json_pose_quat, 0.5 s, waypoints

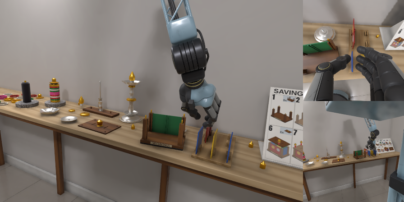R 552 -470 155, 56 -32 -77, -42 -90 6, 15, tips 0 -20 176, 30 18 178, 0 18 178, -30 18 178. Base. Camera -143 -328 363, 97 7 -23, 9 -99 6
{"arm": {"position": [0.552, -0.470, 0.155], "rotation": [0.104, 0.919, -0.194, 0.327], "gripper": 0.015, "thumb": [0.000, -0.020, 0.176], "index": [0.030, 0.018, 0.178], "middle": [0.000, 0.018, 0.178], "ring": [-0.030, 0.018, 0.178]}, "base": [0.000, 0.000, 0.000]}

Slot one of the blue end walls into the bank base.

{"arm": {"position": [0.550, -0.472, 0.083], "gripper": 0.014}}
